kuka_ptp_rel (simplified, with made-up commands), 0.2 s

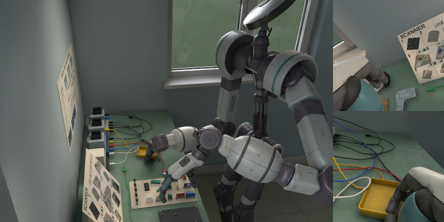R joints 4 1 -1 102 -42 -105 132, 468 -359 732, 33 -25 -91, -65 -76 -3, 0, tips 24 46 132, 28 65 134, 9 54 89. L joints 42 57 -38 123 41 -81 48, 604 273 1053, 0 0 -100, -100 0 0, 119, tips 21 14 152, 30 -130 154, 6 -130 154. Torso joints 568. Base. Camera 1069 1058 1911, -40 -78 -49, -89 46 1

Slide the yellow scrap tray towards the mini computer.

R: SET_thumb({thumb_x 0.3, thumb_y 1.2, thumb_z -0.2})
R: SET_index({index_x 0.3, index_y -1.3, index_z -0.1})
R: SET_middle({middle_x 0.0, middle_y -0.5, middle_z -3.0})
